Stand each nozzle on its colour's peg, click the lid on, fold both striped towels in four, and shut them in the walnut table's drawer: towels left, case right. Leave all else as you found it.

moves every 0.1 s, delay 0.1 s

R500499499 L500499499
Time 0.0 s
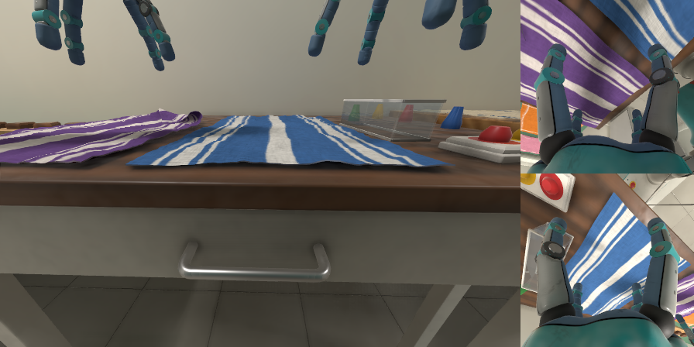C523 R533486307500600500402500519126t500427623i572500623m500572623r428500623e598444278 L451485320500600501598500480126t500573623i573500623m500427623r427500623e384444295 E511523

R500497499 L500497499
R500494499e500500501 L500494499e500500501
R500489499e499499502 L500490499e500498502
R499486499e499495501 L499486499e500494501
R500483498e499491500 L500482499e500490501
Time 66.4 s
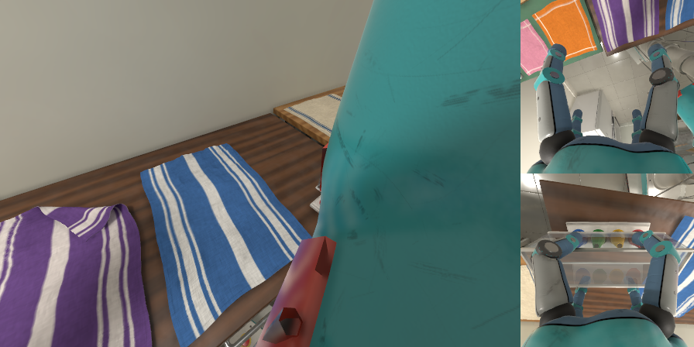C545 R554568327500600500400500506086t500448623i551500623m500548623r452500623e582454353 L395479215500600500550500586126t500573623i573500623m500427623r427500623e396456149 E440545

R500514498
R500515499
R500514499
R501511499
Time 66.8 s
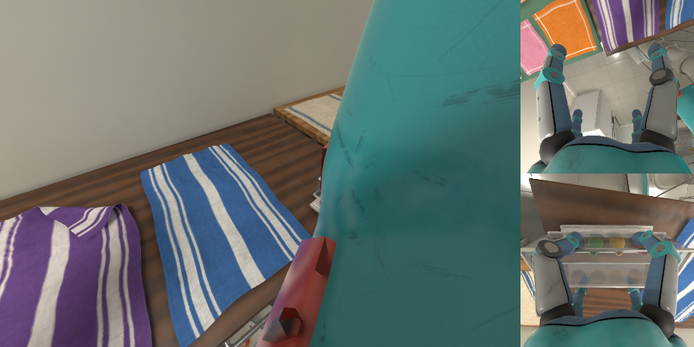C545 R553574326500600500400500506086t500448623i551500623m500548623r452500623e582461354 L395479215500600500550500586126t500573623i573500623m500427623r427500623e396456149 E440545

R501507500
R500503500
hold
R500499500
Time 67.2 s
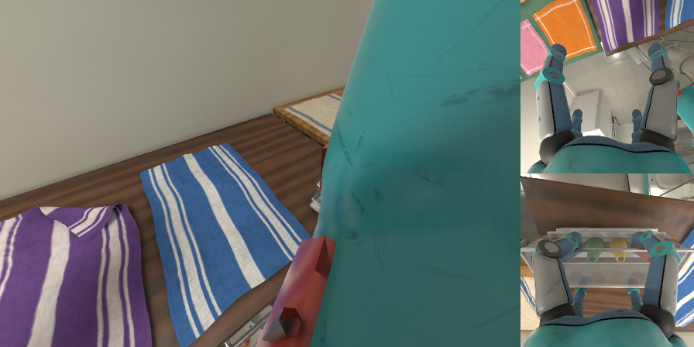C545 R554578326500600500400500506086t500448623i551500623m500548623r452500623e581465355 L395479215500600500550500586126t500573623i573500623m500427623r427500623e396456149 E440545

hold
hold
R501500500
R501502500
R500505499e495506503
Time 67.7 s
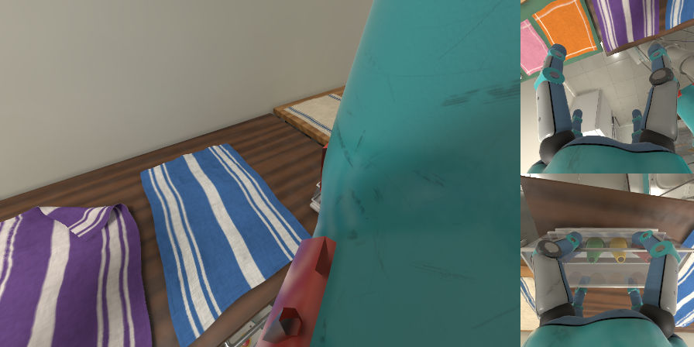C545 R554579326500600500400500506086t500448623i551500623m500548623r452500623e581465355 L395479215500600500550500586126t500573623i573500623m500427623r427500623e396456149 E440545

R500508500e496510502
R500508500e498510501
R501507499
R501505500i478499498r522499497
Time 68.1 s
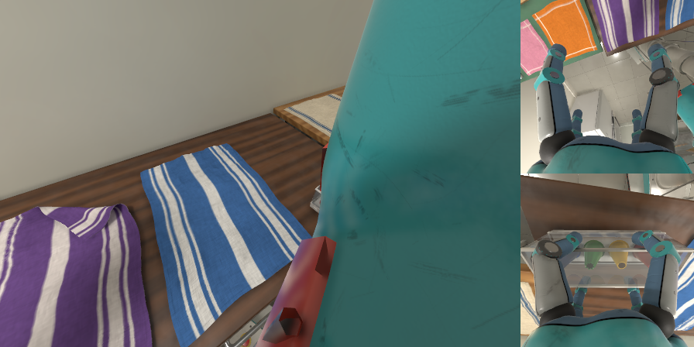C545 R554582326500600500400500506086t500448623i551500623m500548623r452500623e580469355 L395479215500600500550500586126t500573623i573500623m500427623r427500623e396456149 E440545

R501504500i478499498r522499497
Ri478499498r522499497
R501504500i478499498r521499497
Ri478499498r521499497
Ri478499498r521499497
Ri478499498r521499497
Ri479499498r521499497
Ri479498498r521499497
R501505500i479498498r521498497
R501506500i479498498r521498497
R501507500
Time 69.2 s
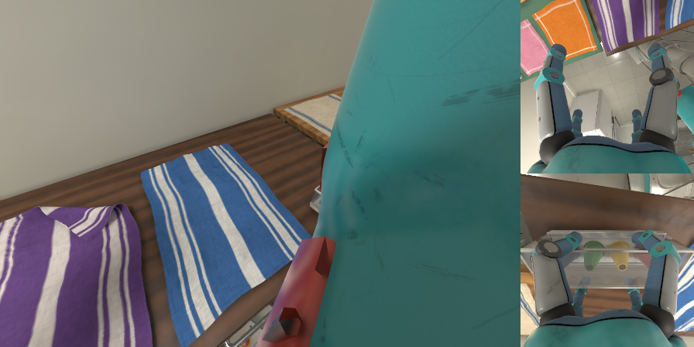C545 R554583327500600500400500506086t500448623i551500623m500548623r452500623e580470356 L395479215500600500550500586126t500573623i573500623m500427623r427500623e396456149 E440545

hold
R501507500
hold
hold
R501508500
R501509500
R501509500
R501510500
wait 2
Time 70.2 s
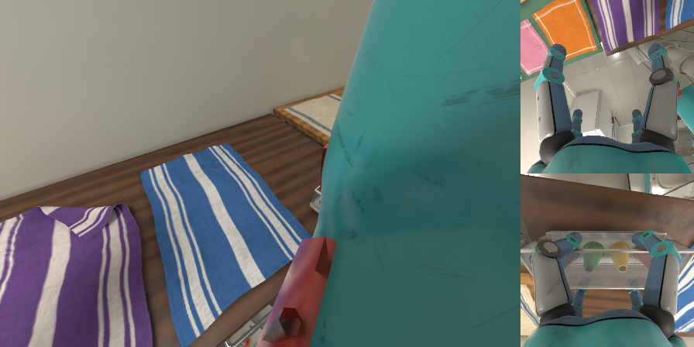C545 R554584327500600500400500506086t500449623i551500623m500548622r452500622e580470356 L395479215500600500550500586126t500573623i573500623m500427623r427500623e396456150 E440545

R501508500
R501506500
R501501500
R501496500
R500492500
R500488499
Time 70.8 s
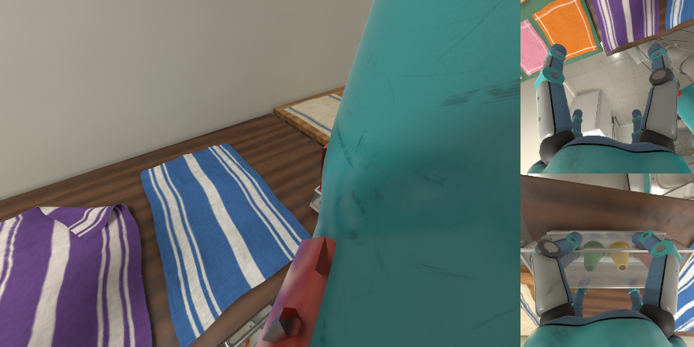C545 R554583326500600500400500506086t500449623i551500623m500548623r452500623e580470355 L395479215500600500550500586126t500573623i573500623m500427623r427500623e396456149 E440545

R500489499
R501492500
hold
R500497500
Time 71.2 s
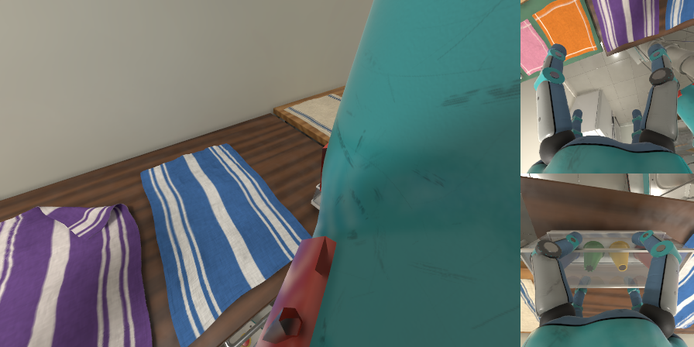C545 R554580326500600500400500506086t500449623i551500623m500548623r452500623e581466355 L395479215500600500550500586126t500573623i573500623m500427623r427500623e396456149 E440545

hold
R500498499
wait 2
R501499500
R501501500
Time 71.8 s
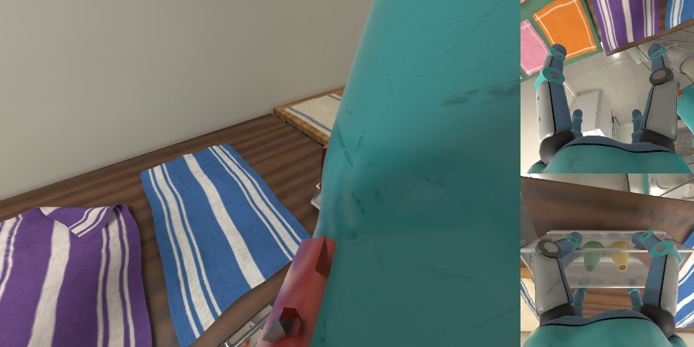C545 R553579326500600500400500506086t500449623i551500623m500548623r452500623e581466355 L395479215500600500550500586126t500573623i573500623m500427623r427500623e396456149 E440545

R500504500
R500506499
R500506499
R501505500t500510500i484500500m500484499r516500499
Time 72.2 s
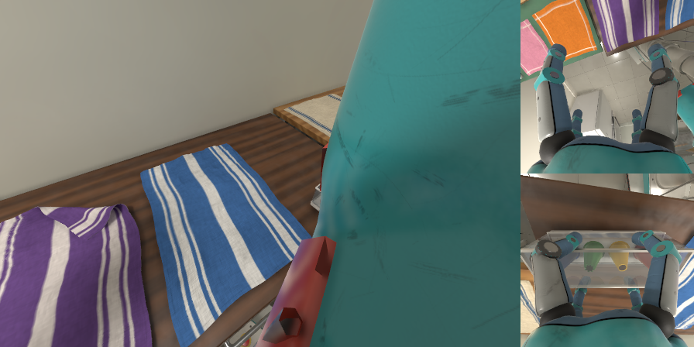C545 R553582326500600500400500506086t500449623i551500623m500548623r452500623e580468355 L395479215500600500550500586126t500573623i573500623m500427623r427500623e396456149 E440545

R500503500t500503500i495500500m500495500r506500500
Rt500499500i501500500m500501500r499500500
Rt500498500i502500500m500502500r498500500
Rt500497500i503500500m500503500r497500500
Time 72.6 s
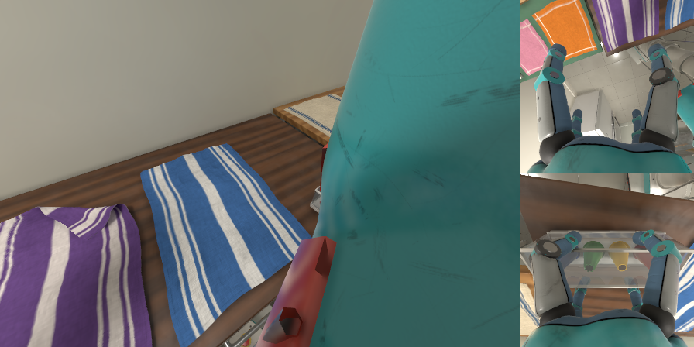C545 R554583326500600500400500506089t500447623i552500623m500550623r451500623e580470355 L395479215500600500550500586126t500573623i573500623m500427623r427500623e396456149 E440545

Rt500496500i504500500m500504500r496500500
Rt500493500i508500500m500510500r490500500
Rt500495500i508500500m500508500r492500500
Rt500498500i503500500m500505500r495500500
